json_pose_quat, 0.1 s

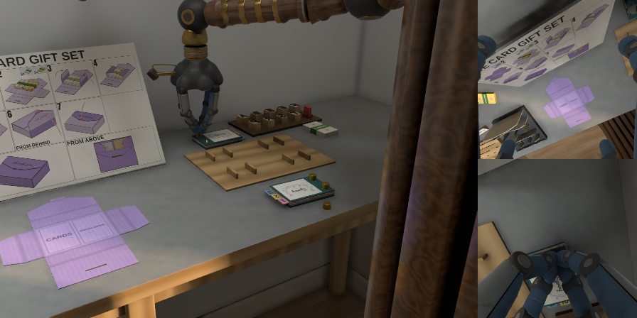R 840 -87 44, 0 0 -100, 47 -88 0, 0, tips 0 -9 179, 10 -1 181, 1 9 180, -9 0 180. L 773 241 406, 4 -2 -100, 32 -95 3, 195, tips 0 110 179, 110 0 179, 0 -110 179, -110 0 179. Camera -255 396 470, 80 -44 -40, -48 -87 0
{"right": {"position": [0.840, -0.087, 0.044], "rotation": [0.001, -0.970, -0.244, -0.002], "gripper": 0.000, "thumb": [0.000, -0.009, 0.179], "index": [0.010, -0.001, 0.181], "middle": [0.001, 0.009, 0.180], "ring": [-0.009, 0.000, 0.180]}, "left": {"position": [0.773, 0.241, 0.406], "rotation": [0.014, 0.986, 0.163, 0.020], "gripper": 0.195, "thumb": [0.000, 0.110, 0.179], "index": [0.110, 0.000, 0.179], "middle": [0.000, -0.110, 0.179], "ring": [-0.110, 0.000, 0.179]}}

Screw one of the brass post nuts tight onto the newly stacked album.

{"right": {"position": [0.839, -0.088, 0.038], "rotation": [0.001, -0.999, -0.037, -0.001], "thumb": [0.000, 0.022, 0.156], "index": [-0.035, 0.000, 0.142], "middle": [0.000, -0.036, 0.142], "ring": [0.035, 0.000, 0.142]}, "left": {"position": [0.773, 0.241, 0.405]}}
